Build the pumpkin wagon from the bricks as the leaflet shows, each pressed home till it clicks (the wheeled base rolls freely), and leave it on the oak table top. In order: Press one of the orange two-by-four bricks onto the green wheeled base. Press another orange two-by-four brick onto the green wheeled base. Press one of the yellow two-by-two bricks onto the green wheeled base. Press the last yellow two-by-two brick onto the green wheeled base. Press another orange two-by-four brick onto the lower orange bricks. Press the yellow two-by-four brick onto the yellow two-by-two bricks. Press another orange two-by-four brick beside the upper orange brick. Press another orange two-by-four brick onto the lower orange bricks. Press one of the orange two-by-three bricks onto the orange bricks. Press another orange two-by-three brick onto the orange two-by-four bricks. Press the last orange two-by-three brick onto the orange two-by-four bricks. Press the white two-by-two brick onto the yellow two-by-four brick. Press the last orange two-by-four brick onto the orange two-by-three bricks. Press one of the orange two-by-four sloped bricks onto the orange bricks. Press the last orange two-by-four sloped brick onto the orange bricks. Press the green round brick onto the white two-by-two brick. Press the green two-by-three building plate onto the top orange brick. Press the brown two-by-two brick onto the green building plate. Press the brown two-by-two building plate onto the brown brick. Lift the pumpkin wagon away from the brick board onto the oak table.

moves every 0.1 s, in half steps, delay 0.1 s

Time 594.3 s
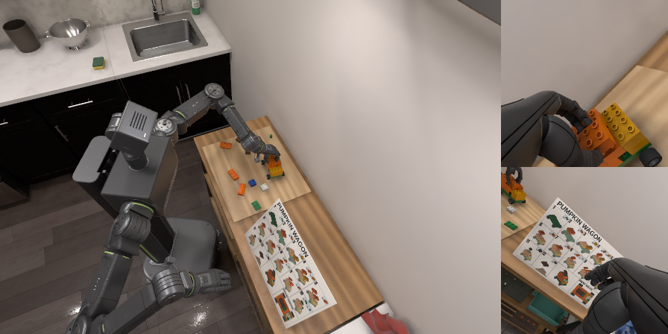C557 R474726294500600500594500533081t513490603i518589604m503590605r489590602l476588586e393717257 L533780450511599500405510471031t513483605i520439605m505439605r492465547l482464543e459720501

L500480500t500504500i500496500m500496500
L496480500t500509500i500490500m500490500r500501503l500501503
L484484496500500506500t500510500i500490500l501502504
L470492493500502512500r500501506l500501503
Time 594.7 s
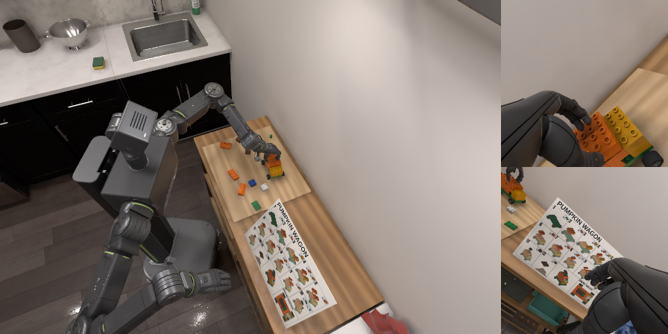C557 R474726294500600500594500533081t513490603i518589604m503590605r489590602l476588586e393717257 L533777450510599500405509471046t512490605i520431606m505431605r492466549l482465545e458719501

L460498489500502516500l500501504
L460504489500502516500
L470504491500500512500r500500502l500500502
Lr500500502l501501502
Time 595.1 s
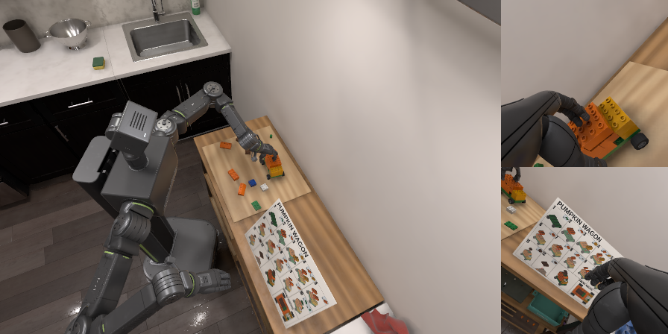C557 R474726294500600500594500533081t513490603i518589604m503590605r489590602l476588586e393717257 L526777448502600500404501472052t512493605i520429606m505429605r492466554l482466549e458719502

hold
hold
hold
L496506502
L496510502
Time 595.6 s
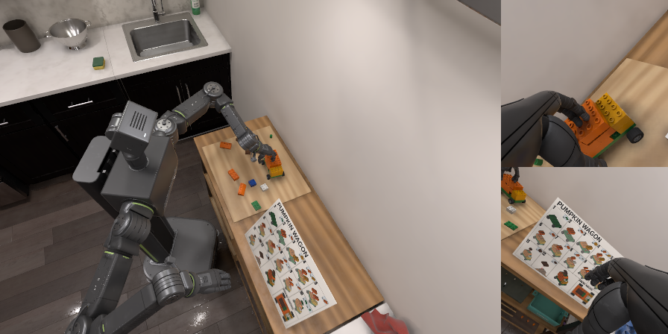C557 R474726294500600500594500533081t513490603i518589604m503590605r489590602l476588586e393717257 L526778448500600500404500472052t512493605i520429606m505429605r492467555l482467550e458719501

L496516502
L498516500
L498520500e506500496
L498522502
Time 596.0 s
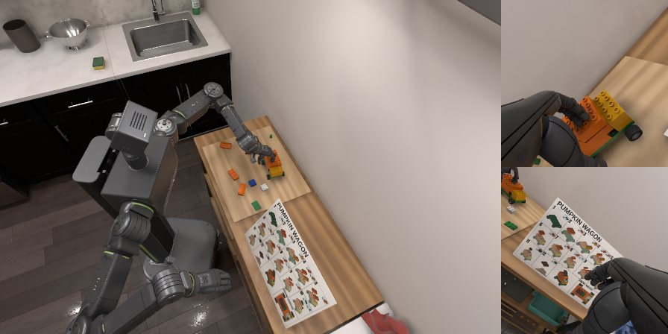C557 R474726294500600500594500533081t513490603i518589604m503590605r489590602l476588586e393717257 L525780448501600500404501472052t512493605i520429605m505429604r492467555l482467550e458720501

L498528504500500502500m500499501
L498532506
L498528506
L498528506
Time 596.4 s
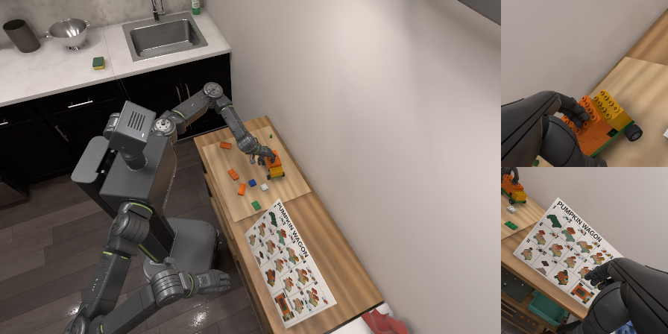C557 R473726294500600500594500533081t513490603i518589604m503590605r489590602l476588586e393716257 L525781447503600500404503472052t512493605i520429605m505429604r492467555l482467550e458719501

Lm500499502
hold
hold
L498516502500500504500
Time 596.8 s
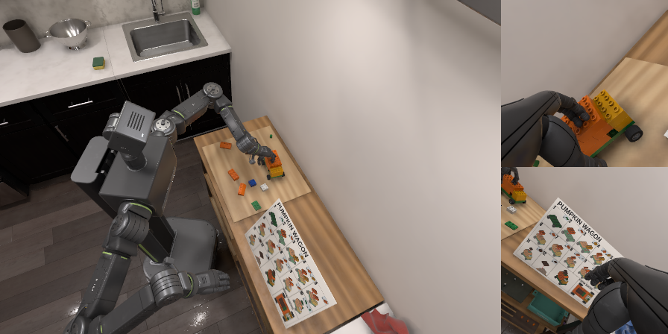C557 R473726294500600500594500533081t513490603i518589604m503590605r489590602l476588586e393716257 L525781448504600500404504472052t512493605i520429605m505429604r492467555l482467550e458720501

L498506500500500502500i499499501m500498503
L498502500500500500500
L498500502498500502500m500498502
L498494502
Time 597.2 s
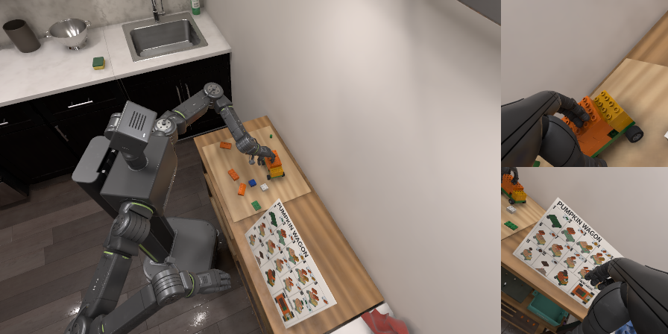C557 R474726294500600500594500533081t513490603i518589604m503590605r489590602l476588586e393716257 L525781447505600501404505473052t512493605i519429606m505430606r492467555l482467550e458720501

L498488502t500498499m500502500
L500478496t500496499i500502499m500503499
L498470488500496502500t500496500i501502499
L497478460500488500500i501502499e537492473
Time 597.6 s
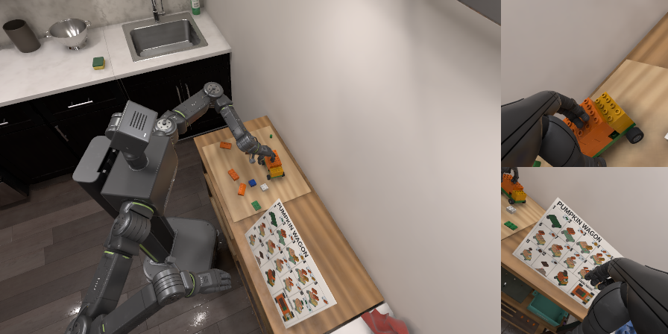C557 R474726294500600500594500533081t513490603i518589604m503590605r489590602l476588586e393716257 L526778447504600500404504472047t513490604i519430605m505432605r492467555l482467550e458719501

L495492430500480500500t500497501m500502500e567488449
L496516402500474500500t500493499i500503500m500504499r500500499l500500499e600462416
Re502500500 L496538392502472502500t500499500i500501500m500501500r499500500l499500500e614442386
L496560406502474500500t500501500i500502500m500499500l500500501e605444374
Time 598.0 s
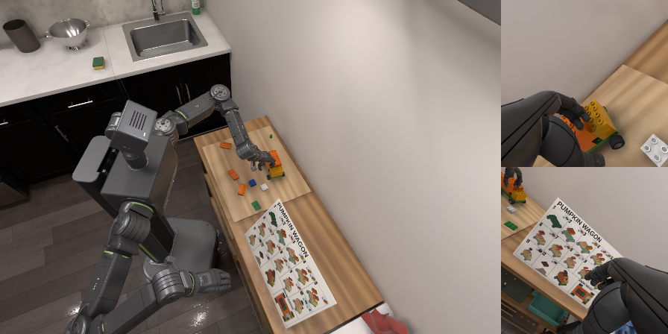C557 R474726294500600500594500533081t513490603i518589604m503590605r489590602l476588586e393716257 L525780432503600500409503460039t513485604i520432605m505435605r492467555l482467549e472714489

L497572428502478500500l500500501e584462382
L497570458e554488413
L498558480500494500500e529510451
L496538496e512518480
